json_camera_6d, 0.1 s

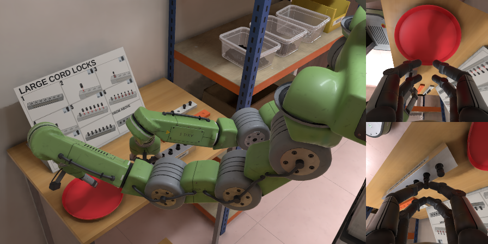R -121 110 1219, -7 41 91, -100 2 -8, 7, tips 18 -13 146, 18 10 146, -18 4 146, -18 -6 146. L -275 157 1108, 20 45 87, -85 -36 38, 21, tips 18 19 146, 18 -19 146, -18 -18 146, -18 19 147. Base. Camera 943, 4 -77 -64
{"right": {"position": [-0.121, 0.110, 1.219], "rotation": [0.050, 0.911, -0.410, -0.997, 0.018, -0.080], "gripper": 0.007, "thumb": [0.018, -0.013, 0.146], "index": [0.018, 0.010, 0.146], "middle": [-0.018, 0.004, 0.146], "ring": [-0.018, -0.006, 0.146]}, "left": {"position": [-0.275, 0.157, 1.108], "rotation": [-0.487, 0.817, -0.308, -0.851, -0.365, 0.379], "gripper": 0.021, "thumb": [0.018, 0.019, 0.146], "index": [0.018, -0.019, 0.146], "middle": [-0.018, -0.018, 0.146], "ring": [-0.018, 0.019, 0.147]}, "base": [0.000, 0.000, 0.000]}

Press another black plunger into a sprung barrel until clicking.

{"right": {"position": [-0.122, 0.114, 1.223], "rotation": [0.050, 0.910, -0.411, -0.996, 0.018, -0.082], "gripper": 0.000, "thumb": [0.018, 0.002, 0.138], "index": [0.018, -0.013, 0.134], "middle": [-0.018, -0.020, 0.132], "ring": [-0.018, 0.016, 0.133]}, "left": {"position": [-0.275, 0.157, 1.108], "rotation": [-0.487, 0.817, -0.308, -0.851, -0.365, 0.379], "gripper": 0.022, "thumb": [0.018, 0.019, 0.146], "index": [0.018, -0.019, 0.146], "middle": [-0.018, -0.018, 0.147], "ring": [-0.018, 0.019, 0.147]}, "base": [0.000, 0.000, 0.000]}
